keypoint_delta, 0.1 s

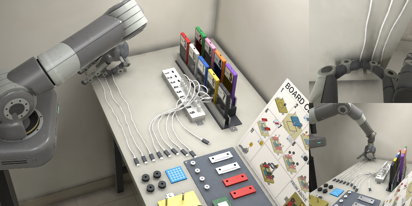R -171 1244 1561, -17 98 11, -90 -11 -42, 0, tips 0 -12 158, 30 124 157, 0 7 161, -30 122 159. Base. Camera 1251, 0 67 74, 100 -1 0

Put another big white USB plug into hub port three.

R499483501507502498507503496t500520486i500502499m500468474r500505495 B500500500
